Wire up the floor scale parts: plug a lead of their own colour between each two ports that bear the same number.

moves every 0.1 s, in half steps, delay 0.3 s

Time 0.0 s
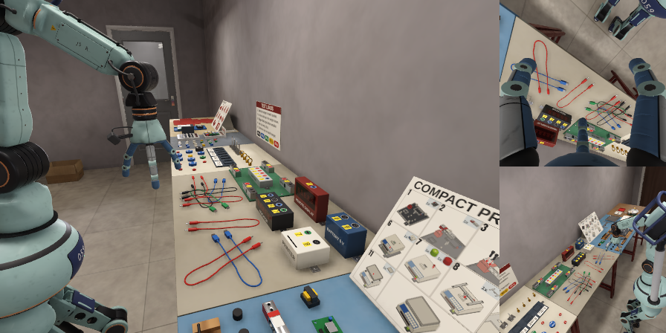C519 R436559415499600501461499592142t500418647i571541647m429541647e358458414

hold
B501501500
B504505498
B509511496
B513516495
B517520494
B521524492
B524528491
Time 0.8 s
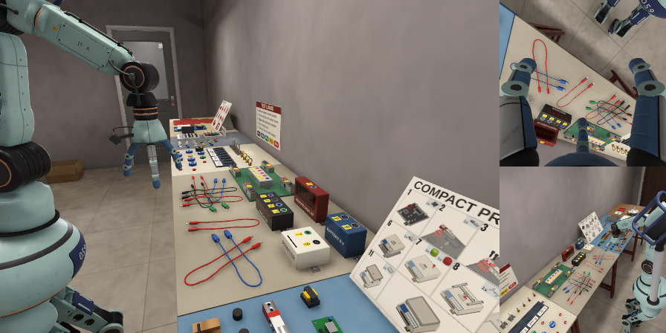C519 R437559418500600501462499593142t500418647i571541647m429541647e360458419

B526531490
B528533490
B530535489
B530535488
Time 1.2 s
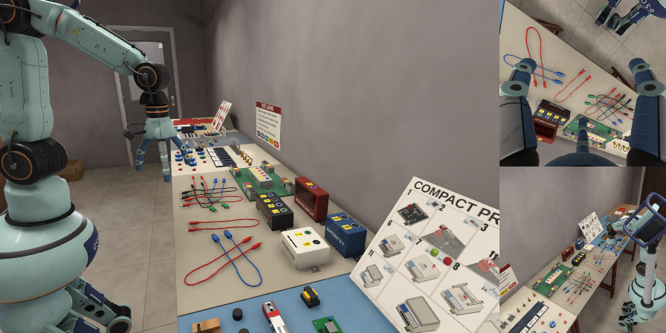C519 R442559430499600501464499593142t500418647i571541647m429541647e365458434

B530535488
B530535489
B529534489
B527532490
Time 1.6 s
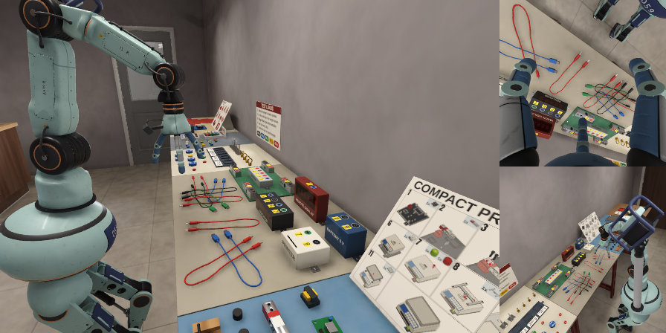C519 R449559446499600501468499595142t500418647i571541647m429541647e372458453

B525529491
B522526492
B518522492
B514517494
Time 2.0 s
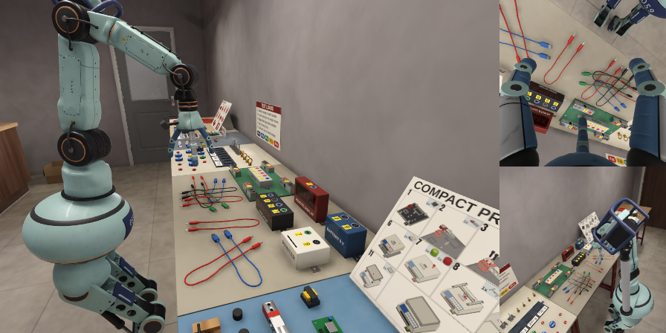C519 R456559461499600501471499596142t500418647i571541647m429541647e379458470

B511512496
B507508498
hold
hold
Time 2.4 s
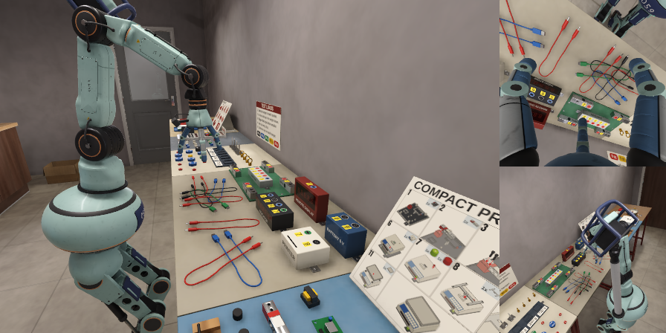C519 R460559470499600501473499596142t500418647i571541647m429541647e383458480

hold
hold
hold
hold
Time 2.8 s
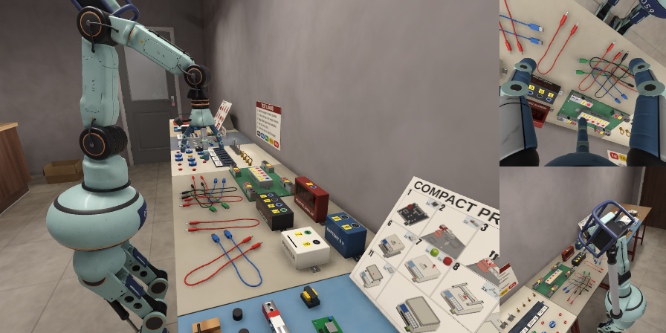C519 R461559471500600501473499596142t500418647i571541647m429541647e383458480

hold
hold
E493497
E477492
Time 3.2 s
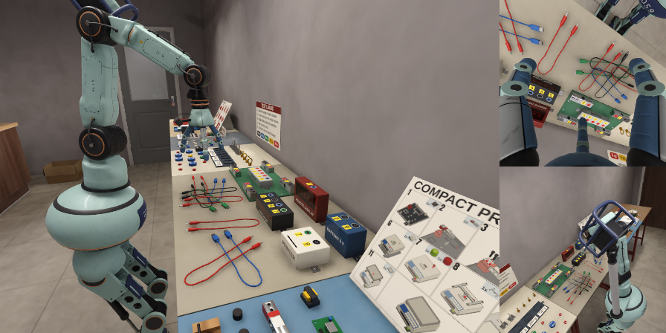C519 R461559471500600501473499596142t500418647i571541647m429541647e383458480

E465488
E469489
hold
hold
hold
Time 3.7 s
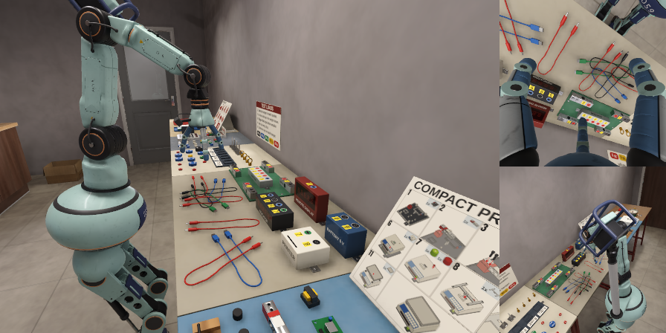C519 R461559471500600501473499596142t500418647i571541647m429541647e383458480

hold
hold
hold
R501508520500496502500t500502500i498499500m502499500
R501518542498492506500t500512500i490494500m510494500
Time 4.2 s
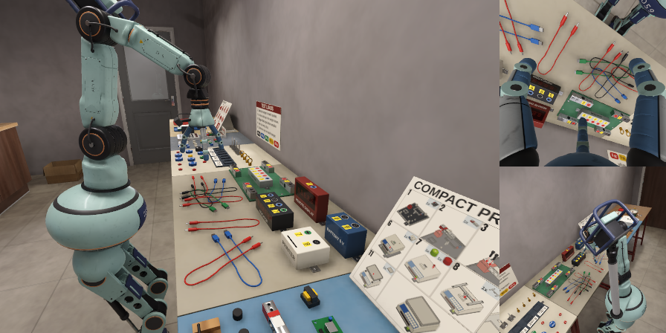C519 R461559471500600501473499596142t500418647i571541647m429541647e383458480

R501538564493490514500i490494500m510494500
R500554580491488517500t500510499i491495499m509495499
R502566586489488517500t500507499i492495499m508495499
R500568584485490517500t500506500i496498500m504498500
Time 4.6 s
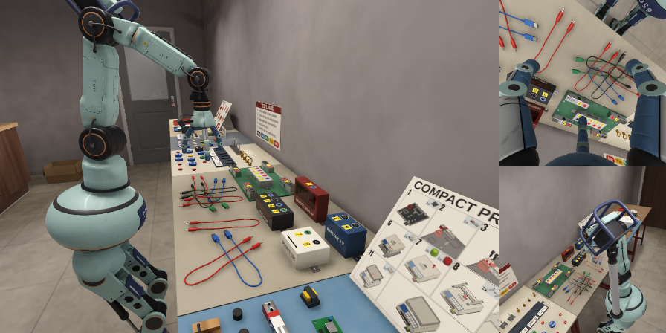C519 R460563480494600498468500595127t500428647i562536647m438536647e388459481

R500570584483492515500t500505500i496498500m504498500
R500570582483492511500t500505502i486492501m514492501
R500572580481490509500t500499500i498499500m502499500
R498574578481490507500t500503500i494496500m506496500
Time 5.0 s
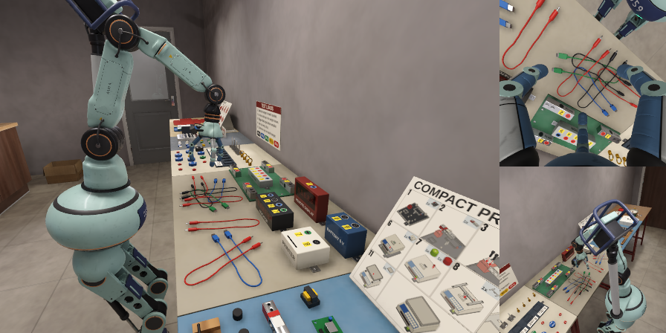C519 R460578498482597485460507592112t500436647i555532647m445532647e405464488

R498578576484490505500t500500499i505503499m495503499
R499576570486492503500
R498562550490494501500i505503500m495503500
R498542526496496502500
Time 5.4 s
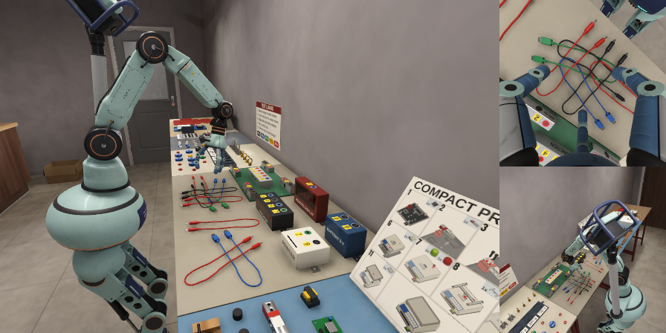C519 R460594515478592469453518586100t500439647i549528647m451528647e420476503

R499520510500498502500
R500506502
hold
hold
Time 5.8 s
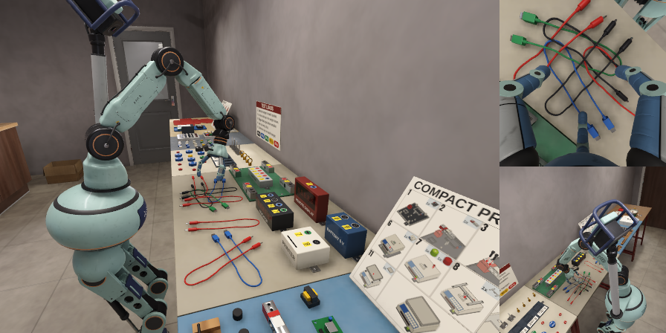C519 R459604522477590463450522584108t500438647i554531647m446531647e426483511

hold
Rt500499500i501500500m499500500
Rt500494501i505503501m495503501
Rt500487501i511506501m489506501
Rt500485501i514508500m486508500
Rt500487499i511507499m489507499
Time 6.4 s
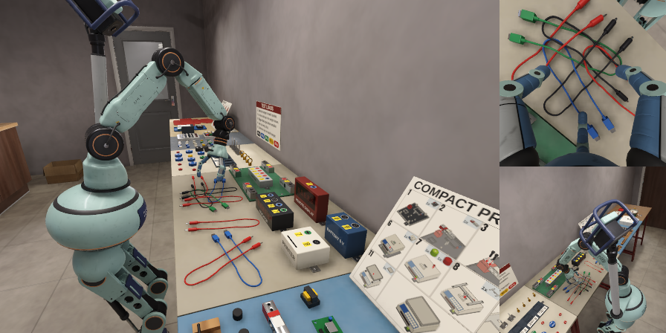C519 R459604522477590463450521584112t500436647i556532647m444532647e426483511

hold
hold
hold
hold
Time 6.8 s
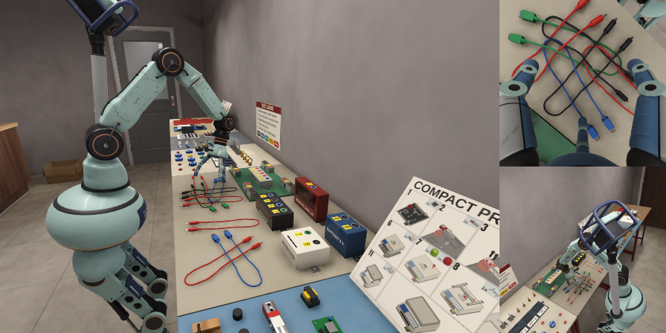C519 R459604522477590463450521584142t500419647i570541647m430541647e426483511

R502490478500506500500t500512500i490494500m510494500
R502480450500512498500t500513500
R502480416502522498500t500511500i491494500m509494500
R502482392504532500500t500507500i491495500m509495500
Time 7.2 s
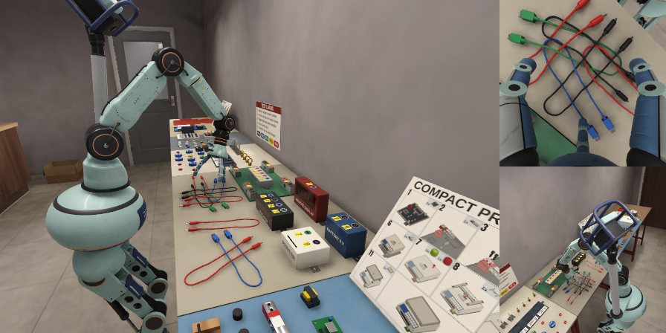C519 R460603519477590464452522585134t500425647i565538647m435538647e426483510

R503486380506538500500t500505500i491494500m510494500
R503488380506540498500t500505500i491495500m509495500
R501490380504540496500t500505500i491495500m509495500
R499494380504542494500t500507500i490495500m510495500
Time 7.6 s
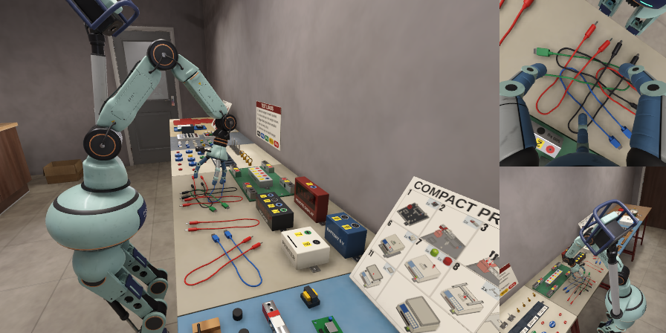C519 R460600499470592473472518594112t500435647i555532647m445532647e425477496

R499494380505542492500t500508500i490495500m510494500
R501496380503542492500t500508499i490494498m510494498
R501496380501542490500t500508500i490494494m510494494
R501498380501540488500t500508500i490494490m510494489
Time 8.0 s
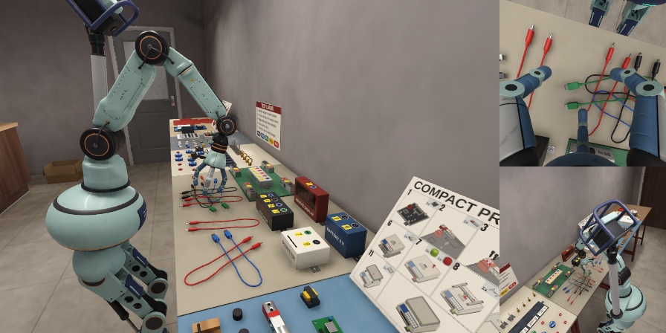C519 R460598469468594490508513599086t500444647i542525647m458524647e423474481

R499498380501538486500t500509499i489494488m511494488
R499500382499538486500t500512493i490494491m510494491
R499502382497536486500t500512490i491494495m509495496
R501504382497534486500t500512488i492495499m508495499
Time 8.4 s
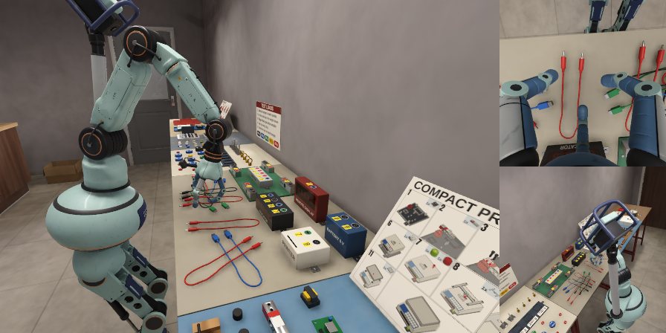C519 R461597446474597500535510593061t500453646i530518637m470517637e422473467

R501504382495530484500t500511492i495497500m505497500
R501506382495528484500t500508496i496498500m504497500
R498508384493526485500t500506499i496498500m504498500
R498512386493526485500t500505500
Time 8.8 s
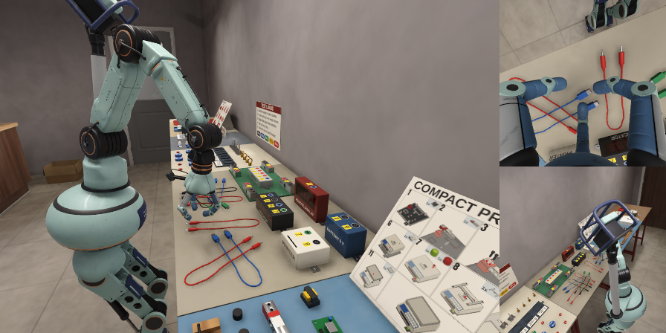C519 R461598420486599504560505580035t500469634i520512633m480512633e420475454

R500518386493524487500t500505500m502499500
R500522392493518489500t500502500
R502526418494512494500t500506497i494496496m506496496
R502528452496508498500t500504500i499500500m501500500
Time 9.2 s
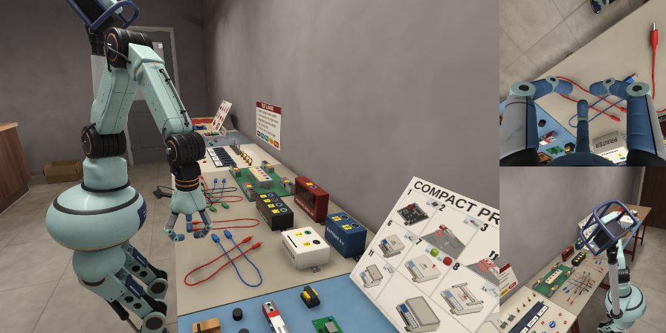C519 R461601394497600502575501567025t500477633i517510633m484510633e420480441

R501518482t500505498i494496496m506497496
Rt500501502i502501502m497502502
Rt500500501
hold
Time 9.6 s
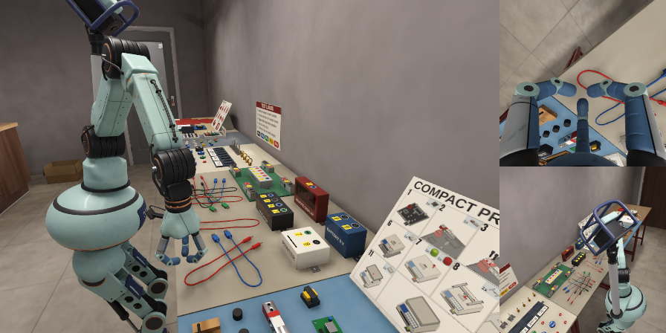C519 R462606381500600500579500561016t500482632i513508631m487508631e421486433

hold
R500522500500506500500i501501500
R500544500500512500500
R500554500500512500500
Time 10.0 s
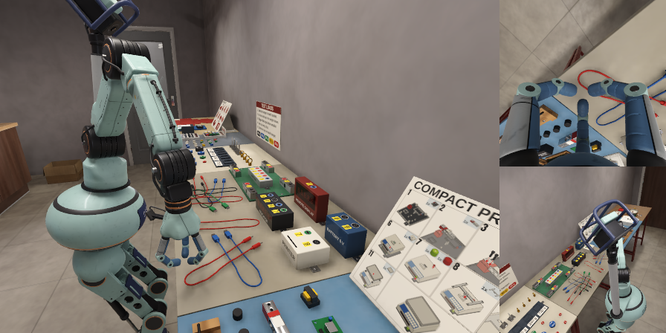C519 R462606382500600500579500561020t500482633i515509633m484509633e421486433

R500552500500512500500
R500542500
R500532500
R500520500
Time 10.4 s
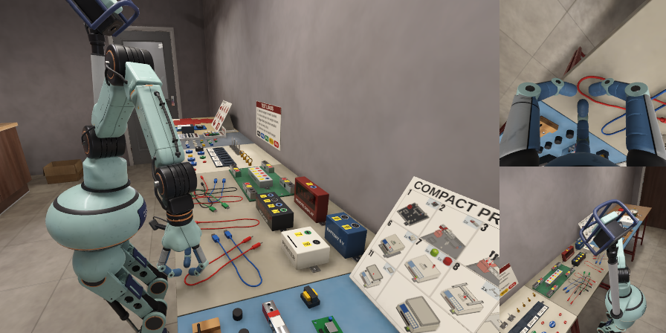C519 R462618382499600500584500553021t500482633i516509633m484510633e425492430

R500512500
R500508500
hold
hold
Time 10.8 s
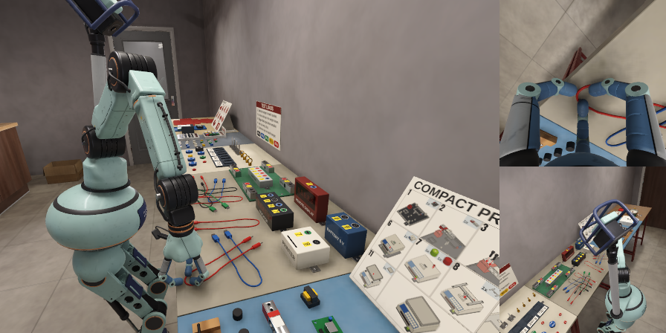C519 R462621382500600500585500553020t500482633i516509632m484509632e426494428

Rt500505500i497499501m504498500
hold
Rt500505500i497499501
Rt500505500i501501501m500500501
Rt500504500m499501500
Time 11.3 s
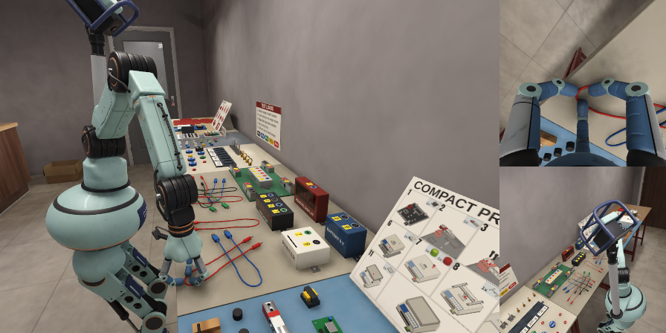C519 R462621382500600500585500553017t500485633i515508632m485508632e426494428

Rt500505499m498501500
Rt500505500
Rt500505500
Rt500501499i501501501
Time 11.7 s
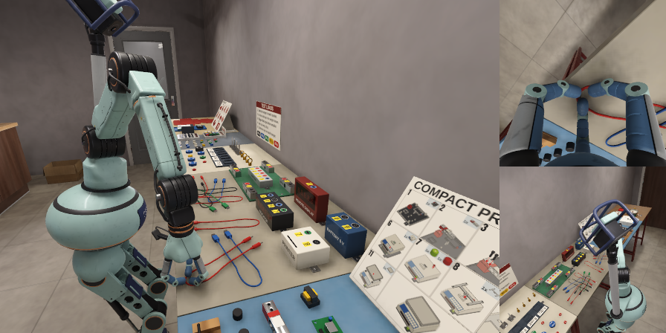C519 R462621381500600500585500553013t500490633i515509631m486508632e426495428

Rt500503498i497498500m504497498
Rt500505496i493496497m508495495
Rt500507495i491495496m510494494
hold
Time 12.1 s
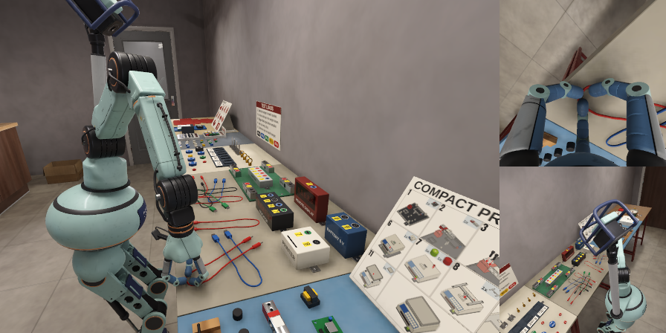C519 R462621381500600500585500553012t500492633i516509631m486508632e426495428

Rm504498498
Rt500505497i493497497m504497498
hold
Rt500505497i495497498m504497498
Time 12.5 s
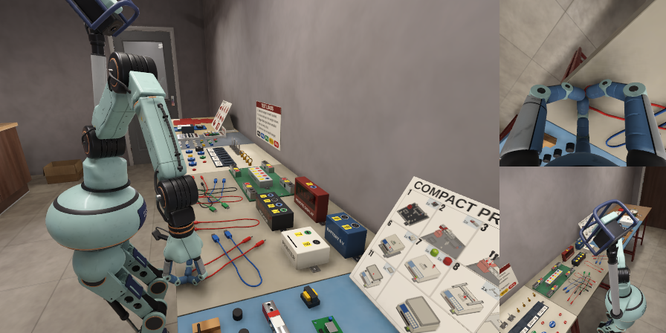C519 R462622382500600500585500553003t500495631i512507630m492505629e426495428

Rt500505497i496497498m505496497
hold
R498500500t500505497i496497498
R498494500
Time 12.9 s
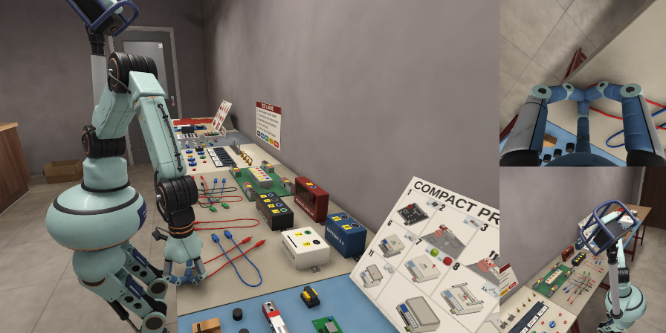C519 R462622381500600500585500553000t500496631i509505629m492505629e426495428

R500488500m505496497
R500480500t500506496m506496496
R502470500i496497497
R506444506
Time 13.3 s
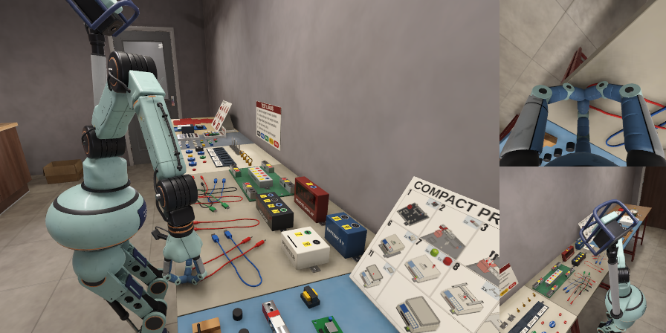C519 R461621382500600500585500553000t500497631i508505630m493505630e426494428

R509418515t500506496i495497497m506495496
R512404523500502500500
R518402527i495496497
R522404532
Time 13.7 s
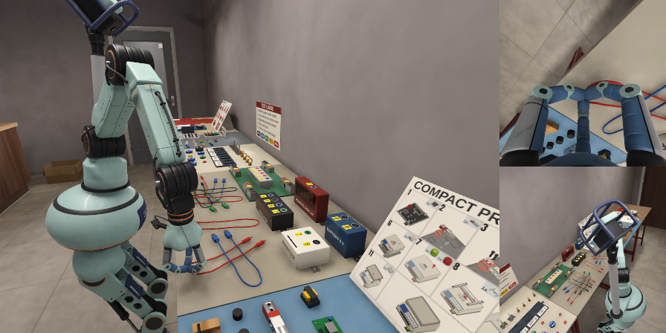C519 R463609383500600500584500554000t500497632i508506630m493505630e423487433

R522406534m507495495
R523406536t500507495
R525408538
R525410538t500507496i495496496
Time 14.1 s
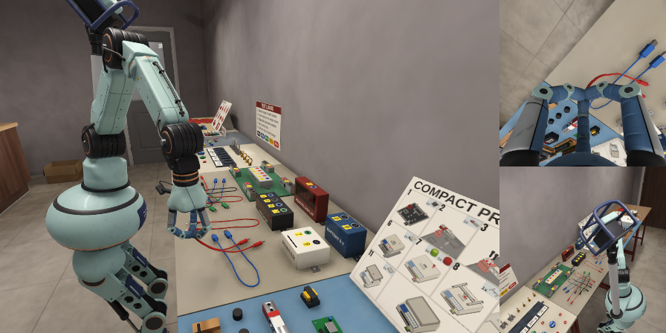C519 R467587390500600499585500553000t500497632i508505630m493505631e417477444

R525410540
R525408540
R527410540t500505496i494496496
R525422538
